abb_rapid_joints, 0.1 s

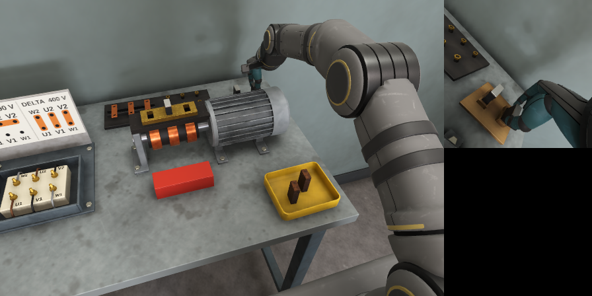R joints 8 61 3 53 2 29 -7, 705 -56 854, 0 0 -100, 100 -4 0, 13, tips 12 21 105, 12 55 105, 5 37 62. Torso joints 515. Base. Camera 42 239 1356, 66 -20 -72, -30 -95 -1
MoveAbsJ [8.5,60.5,3.1,53.2,1.7,29.3,-6.9], vmax, fine, tool0;
g_MoveTo 12.5;
Set_thumb [12.2,20.7,104.6];
Set_index [12.5,54.9,105.4];
Set_middle [5.3,36.8,62.0];
Set_torso [514.7];
Set_base [0.0,0.0,0.0];

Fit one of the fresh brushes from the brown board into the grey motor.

g_MoveTo 0.0;
Set_thumb [13.2,32.7,101.6];
Set_index [14.5,43.9,102.4];
Set_middle [5.3,36.7,59.1];
Set_base [-0.1,-0.1,0.0];
